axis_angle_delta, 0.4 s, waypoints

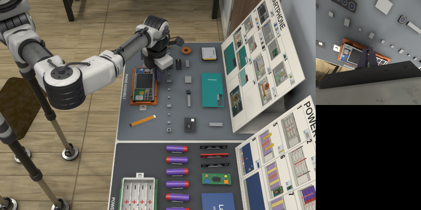R 674 -5 39, 0 0 -100, 63 -78 0, 6. Base. Camera 705 -830 936, -3 61 -79, 100 0 -4

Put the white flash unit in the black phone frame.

position: -2.4 -2.7 0.0; rotation: -0.01 0.01 -1.00 31.7; gripper: 0.6
base: 0.0 0.0 0.0
